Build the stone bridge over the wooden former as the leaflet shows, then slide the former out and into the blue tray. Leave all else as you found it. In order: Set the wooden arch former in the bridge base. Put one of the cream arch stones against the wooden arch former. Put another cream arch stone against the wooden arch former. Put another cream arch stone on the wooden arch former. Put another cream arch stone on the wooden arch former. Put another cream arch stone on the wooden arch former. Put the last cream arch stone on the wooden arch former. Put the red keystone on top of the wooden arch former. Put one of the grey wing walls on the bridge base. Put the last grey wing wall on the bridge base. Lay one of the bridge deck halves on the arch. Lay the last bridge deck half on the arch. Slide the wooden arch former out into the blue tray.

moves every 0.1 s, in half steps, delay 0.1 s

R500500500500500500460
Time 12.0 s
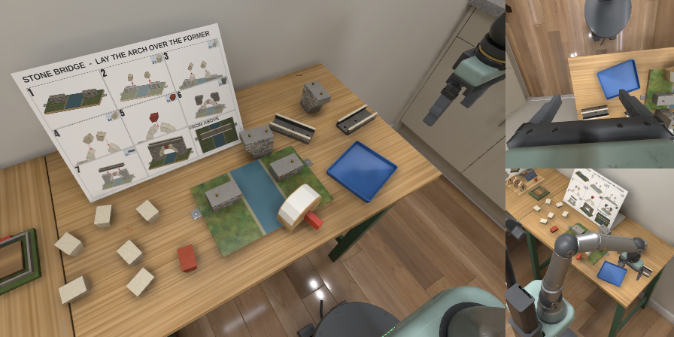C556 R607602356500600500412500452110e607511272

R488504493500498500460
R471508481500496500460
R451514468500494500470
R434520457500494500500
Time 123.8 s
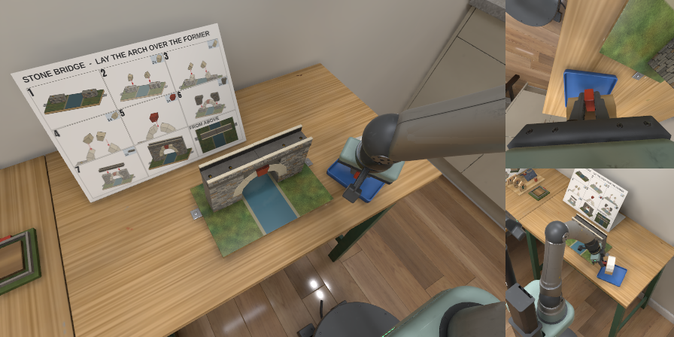C556 R568634340523591534416501554016e585513268

R515518519506522498500
R505512508504510500500
hold
R499500498500500500500
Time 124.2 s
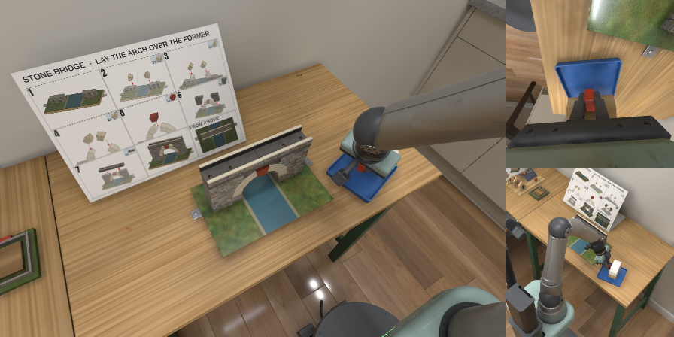C556 R572637345531589533428500569016e579516273

hold
hold
R498516501
R500532500
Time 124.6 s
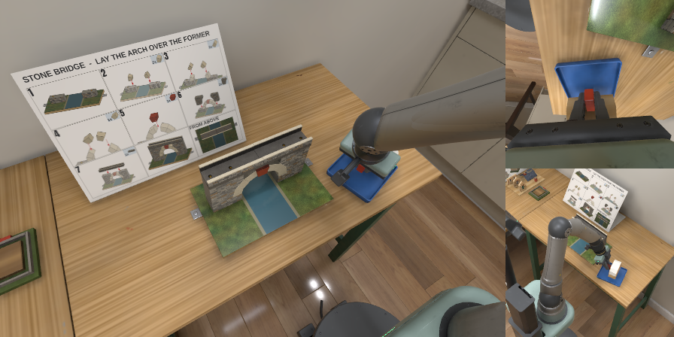C556 R572637345531589532428500569016e579516272

R500536500
R500530500
R500524500
R500516500
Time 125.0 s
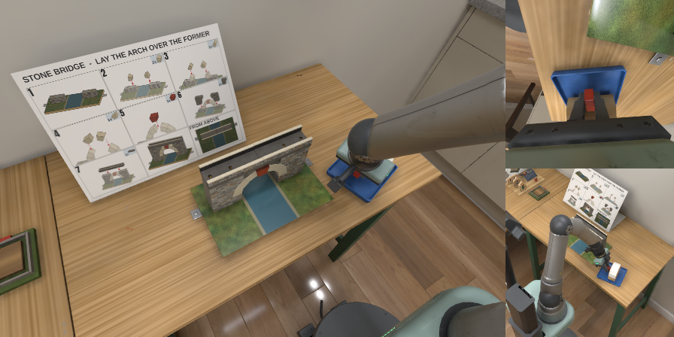C556 R572644345531589532428500569016e573519276

R500508500
R500502500500500500525
hold
R500500500
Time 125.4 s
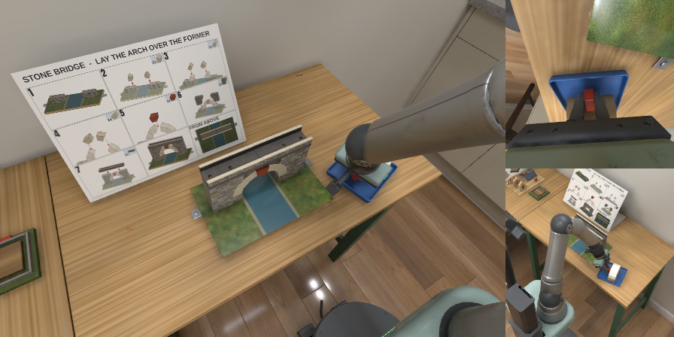C556 R572646345531589532428500569030e571520277

hold
R499496498
R493480493
R487456487
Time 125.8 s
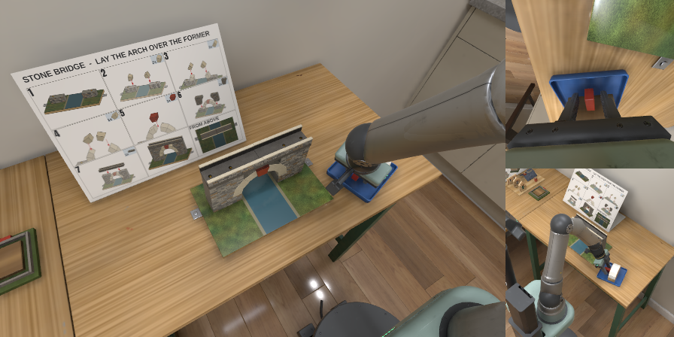C556 R571644345531589532428500569041e573519275

R490430488
R493410493500500500540
R498404497500500500540
R500410500500500500540
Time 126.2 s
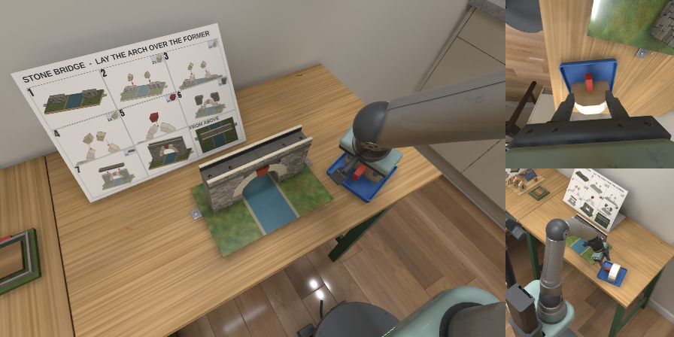C556 R570629343531589533428500569074e582514269

R502428503499500498530
R502450503
R501476502
R501492502
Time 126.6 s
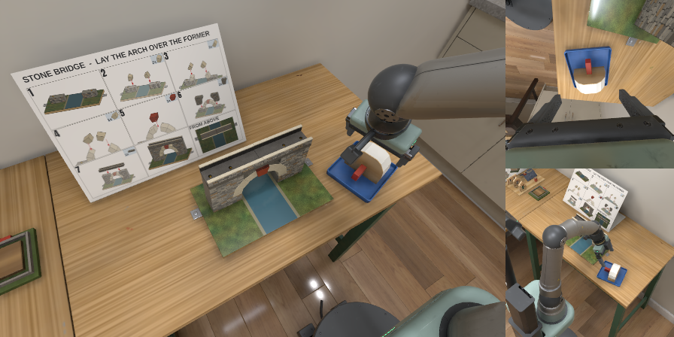C556 R570615343531589532428500569110e593510263

hold
hold
hold
hold
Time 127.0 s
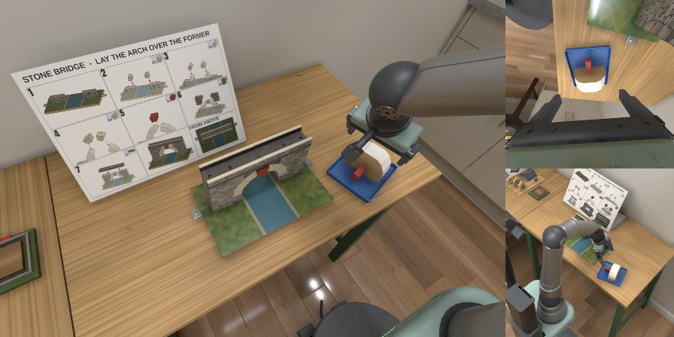C556 R570614343531589532428500569110e593510263

hold
hold
hold
hold
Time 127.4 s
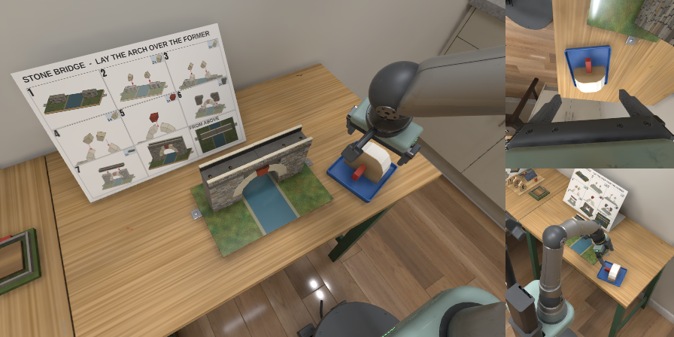C556 R570614343531589532428500569110e593510263

done
